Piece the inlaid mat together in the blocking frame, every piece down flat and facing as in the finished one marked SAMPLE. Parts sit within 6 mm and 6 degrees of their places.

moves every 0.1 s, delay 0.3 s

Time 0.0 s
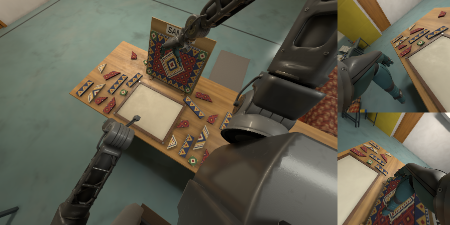C569 R502621369500600499414500551096t515488623i521606624m504606625r487607622e574506323 L438641279499600500586500450096t515512623i521394624m504394625r487393622e423605183 E440569

hold
R503500498500497500500 L498499497
R508500496500492500500 L494497491500499500500
R517500491500483500500 L486495481500497500500
R527500485500473499500 L477492469500496500500
R535500480500467499500 L470489460500495500500e490490457
R540501476500464500500 L465487453500494500500e492487451
R542501474499466500500e545529484 L463485451500493500500e495485448
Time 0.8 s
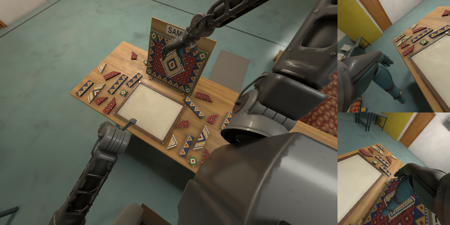C569 R511620364500600500403500523096t515488623i521606624m504606625r487607622e590514324 L431638269499600500588500453096t515512623i521394624m504394625r487393622e421604175 E440569

R543500474499469499500e531516481 L463486450499493500500e499484447
R544499475500473499500 L462486451499493500500e502482448
R544499475500477499500 L462486451500493500500e506481448
R540500477499483499500 L463485451500493500500e509479449
R533500481499488499500 L463485450500493500500
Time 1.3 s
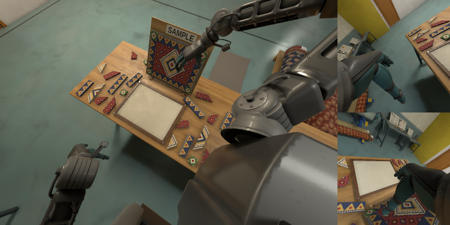C569 R532620351499600501406499467096t515488623i521606624m504606625r487607622e614527315 L412631243500600500594500465096t515512623i521394624m504394625r487393622e419596148 E440569

R524499486499492499500 L463485451500493500500
R516500491500496499500 L463486451499493500500
R509500496 L466487456499494500500
R504500499 L471489463500495500500
L480492473500496500500
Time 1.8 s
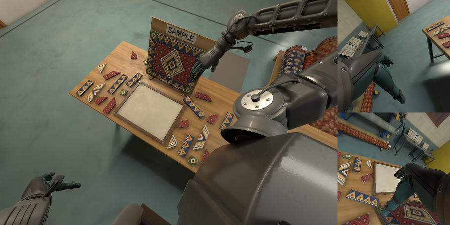C569 R545620343499600501413500451096t515488623i521606624m504606625r487607622e620527304 L392623217500600500597500477096t515512623i521394624m504394625r487393622e427585122 E440569

L487495483
L493498491500499500500
hold
hold
hold
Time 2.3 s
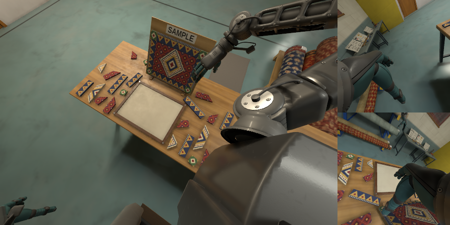C569 R546620343500600500413500451096t515488623i521606624m504606625r487607622e620526304 L384620206500600500598500481096t515512623i521394624m504394625r487393622e432579113 E440569

hold
B501500496
B504500490
B507500483
B510500476
B513500469
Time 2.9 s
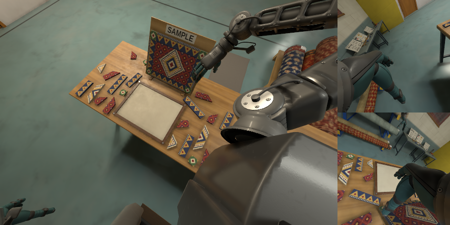C569 R546620343500600500413500451096t515488623i521606624m504606625r487607622e620526304 L384620206500600500598500482096t515512623i521394624m504394625r487393622e432579113 E440569

B516501463
B518502457
B521502451
B525503445
B528505440
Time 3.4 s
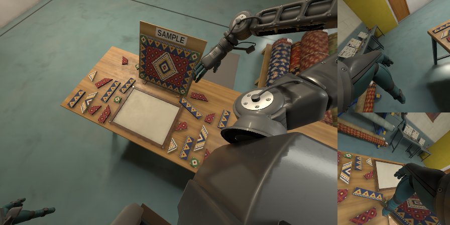C569 R546620343500600500413500451096t515488623i521606624m504606625r487607622e620526304 L384620206500600500598500482096t515512623i521394624m504394625r487393622e432579113 E440569

B530506435
B533508431
B535511426
B537514423
B538517420
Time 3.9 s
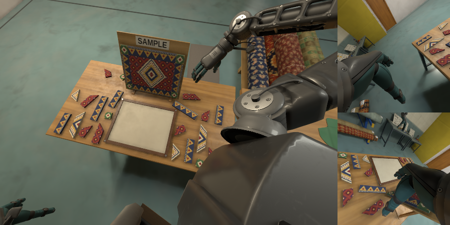C569 R546620343500600500413500451096t515488623i521606624m504606625r487607622e620526303 L384620206500600500598500482096t515512623i521394624m504394625r487393622e432579113 E440569

B539520418
B539523415
B539527414
B538529413
B536531413
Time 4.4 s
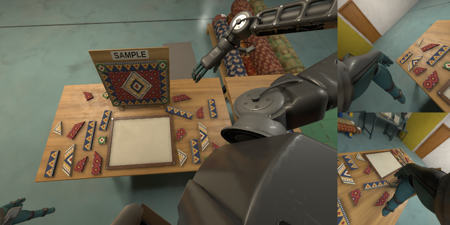C569 R546620343500600500413500451096t515488623i521606624m504606625r487607622e619526307 L384620206500600500598500482096t515512623i521394624m504394625r487393622e438579111 E440569

B533534413
B531535414
R500501499 B528536416
B524537417
B521536419
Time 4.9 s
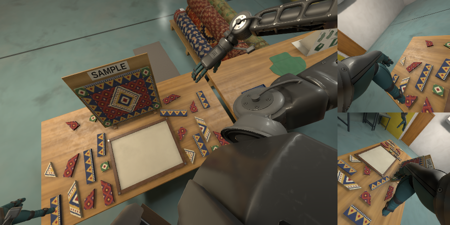C569 R546620343500600500413500451096t515488623i521606624m504606625r487607622e620526304 L384620206500600500598500482096t515512623i521394624m504394625r487393622e432579114 E440569

B518535422
B515534426
B512532430
B509529435
B507526440
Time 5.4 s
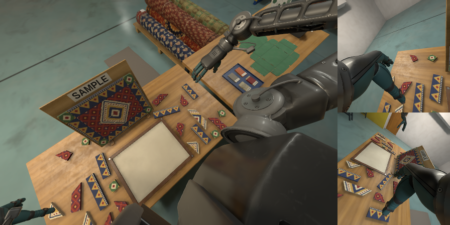C569 R546620343500600500413500451096t515488623i521606624m504606625r487607622e620526303 L384620206500600500598500482096t515512623i521394624m504394625r487393622e432579113 E440569

B505524444
B503521449
B502518456
B501516462
B501513468
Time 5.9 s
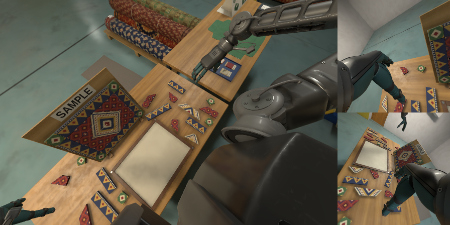C569 R546620343500600500413500451096t515488623i521606624m504606625r487607622e620526304 L384620206500600500598500482096t515512623i521394624m504394625r487393622e432579113 E440569

B500510475
B500507482
B500504489
hold
hold
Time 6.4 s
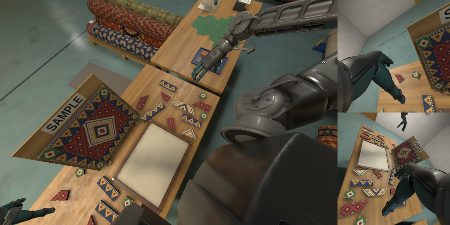C569 R546620343500600500413500451096t515488623i521606624m504606625r487607622e620526304 L384620206500600500598500482096t515512623i521394624m504394625r487393622e432579113 E440569

hold
hold
hold
hold
E507500
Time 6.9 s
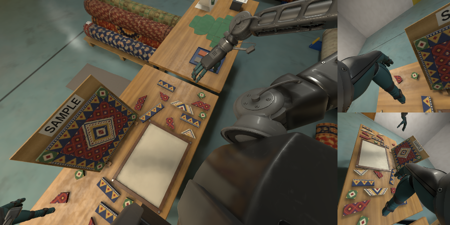C569 R546620343500600500413500451096t515488623i521606624m504606625r487607622e620526304 L384620206500600500598500482096t515512623i521394624m504394625r487393622e432579113 E440569

E529500
E561500
E596499
E623499
E640499
E643499
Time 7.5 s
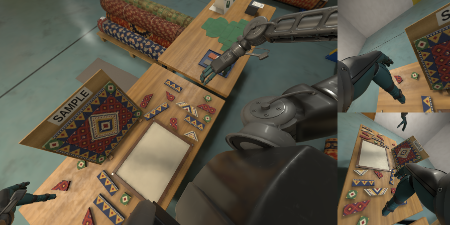C569 R573620327500600500403500476096t515488623i521606624m504606625r487607622e634526269 L381620238500600500590500456096t515512623i521394624m504394625r487393622e403579135 E456569

E631499
E607499
E571499
hold
hold
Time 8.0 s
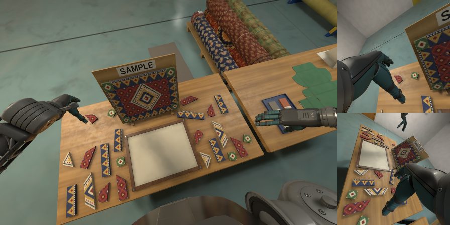C569 R615620259500600500410500543096t515488623i521606624m504606625r487607622e626526176 L410620312500600500542500409096t515512623i521394624m504394625r487393622e362579218 E495569

hold
hold
hold
hold
hold
hold
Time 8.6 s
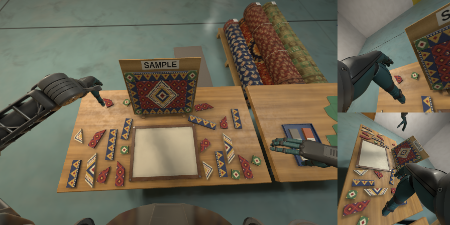C568 R617620249500600500414500550096t515488623i521606624m504606625r487607622e620526166 L417620319500600500534500406096t515512623i521394624m504394625r487393622e361579230 E500569

Li501500500r500511501
Li502500500m501500500r500542494
Li502500500m502500500r502563467
Lm502500500r503549448
Lr502522457
Lr501503478
Lr500500492
Lr500499496
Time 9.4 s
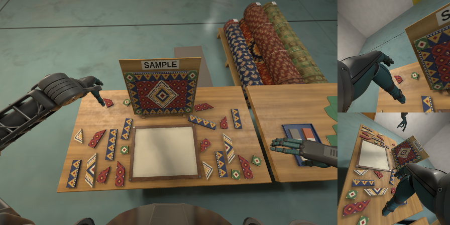C568 R617620249500600500414500550096t515488623i521606624m504606625r487607622e620526166 L417620319500600500534500406096t515512623i523394624m506394625r490460580e361579230 E500569

hold
Ri501500500r500489501
Ri502500500m501500500r500458494
Ri502500500m502500500r502437467
Rm502500500r503451448
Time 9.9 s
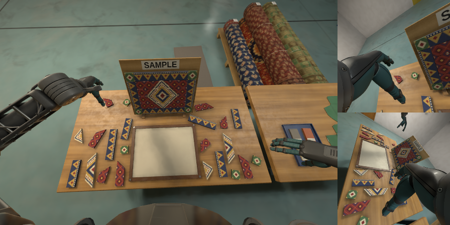C568 R617620249500600500414500550096t515488623i522606624m504606625r487599622e620526166 L417620319500600500534500406096t515512623i523394624m506394625r490460566e361579230 E500569

Rr502480458
Rr501497480
Rr500499493
Rr500500495
R500503500 L500503500
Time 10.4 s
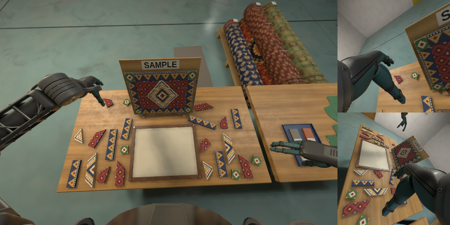C568 R617620249500600500414500550096t515488623i523606624m506606625r490540570e620526166 L417620319500600500534500406096t515512623i523394624m506394625r490460566e361579230 E500569

R500509500e500509500 L500509500e500509500
R500515500e499516499 L500515500e500516500
R500515500e499517499 L500515500e500517500
R500508500e499509499 L500508500e500509500
hold
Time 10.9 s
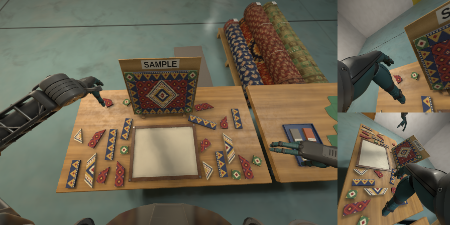C568 R617621249500600500414500550096t515488623i523606624m506606625r490540566e620527166 L417621319500600500534500406096t515512623i523394624m506394625r490460566e361579230 E500569

hold
hold
R500501501
R499501504501501500500
R497502510502504501500
R495504516503506501500e505500508
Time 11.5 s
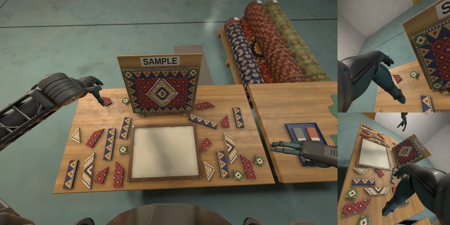C568 R617620249500600500414500550096t515488623i523606624m506606625r490540566e620526166 L417620319500600500534500406096t515512623i523394624m506394625r490460566e361579230 E500569

R493505522503508502500e507499512
R492506527504511502500e508500514
R491508531505513503500e510503515
R491509533506515503500e510503517
R490510535506518504500e511504519
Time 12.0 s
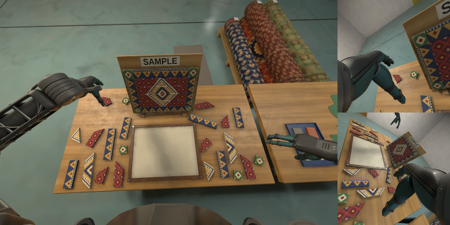C568 R613623260498600506422494563096t515488623i523606624m506606625r490540566e623527170 L417620319500600500534500406096t515512623i523394624m506394625r490460566e361579230 E500569

R490511536505520505500e512505520
R491513535504522505500e512508522
R493515534503525505500e512510522
R495517530503526506500e513512522
R497519525502527506500e512513523
